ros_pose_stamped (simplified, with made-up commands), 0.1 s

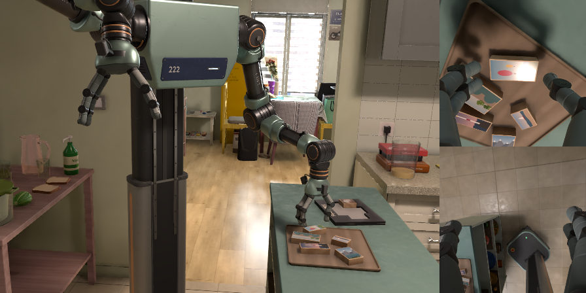R 418 -374 472, 31 -12 -94, -67 -73 -13, 126, tips 0 -75 146, 12 74 147, -12 74 147. L 327 350 54, 0 0 -100, 21 98 0, 77, tips 0 48 145, 12 -47 146, -12 -47 147. Base. Camera 1240 -736 619, -78 58 -23, 59 80 3
right_pose: {position: {x: 0.4179, y: -0.3736, z: 0.4724}, orientation: {x: -0.915, y: 0.368, z: -0.168, w: 0.002}}
right_gripper: {position: 0.1261}
right_thumb: {thumb_x: 0.0000, thumb_y: -0.0749, thumb_z: 0.1456}
right_index: {index_x: 0.0115, index_y: 0.0736, index_z: 0.1467}
right_middle: {middle_x: -0.0115, middle_y: 0.0736, middle_z: 0.1467}
left_pose: {position: {x: 0.3270, y: 0.3495, z: 0.0537}, orientation: {x: -0.106, y: -0.994, z: 0.001, w: 0.002}}
left_gripper: {position: 0.0771}
left_thumb: {thumb_x: 0.0000, thumb_y: 0.0475, thumb_z: 0.1451}
left_index: {index_x: 0.0115, index_y: -0.0468, index_z: 0.1465}
left_middle: {middle_x: -0.0115, middle_y: -0.0467, middle_z: 0.1465}
base: {forward: 0.0000, left: 0.0000, turn_left: 0.000}

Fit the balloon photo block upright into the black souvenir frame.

right_pose: {position: {x: 0.4179, y: -0.3735, z: 0.4725}, orientation: {x: -0.915, y: 0.368, z: -0.169, w: 0.002}}
left_pose: {position: {x: 0.3273, y: 0.3502, z: 0.0518}, orientation: {x: -0.104, y: -0.995, z: -0.001, w: 0.001}}
left_gripper: {position: 0.0776}
left_thumb: {thumb_x: 0.0000, thumb_y: 0.0477, thumb_z: 0.1451}
left_index: {index_x: 0.0115, index_y: -0.0471, index_z: 0.1465}
left_middle: {middle_x: -0.0115, middle_y: -0.0471, middle_z: 0.1465}
base: {forward: -0.0002, left: 0.0001, turn_left: 0.000}
